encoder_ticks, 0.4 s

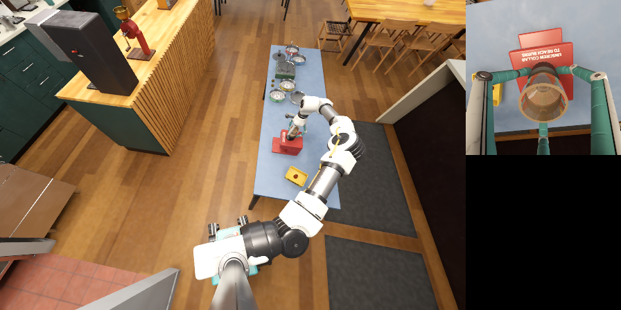R joints -57 130 17 56 -43 67 -137, 597 -556 162, -1 0 -100, 49 -87 0, 53, tips 0 -33 198, 30 16 199, -28 16 198. Torso joints 382. Base. Camera 60 -26 1088, 45 -9 -89, -21 -98 -1
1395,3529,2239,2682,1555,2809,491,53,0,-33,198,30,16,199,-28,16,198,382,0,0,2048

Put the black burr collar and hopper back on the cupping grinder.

1421,3565,2140,2703,1645,2770,1132,38,0,-6,191,-5,-6,185,4,-6,185,382,0,0,2048
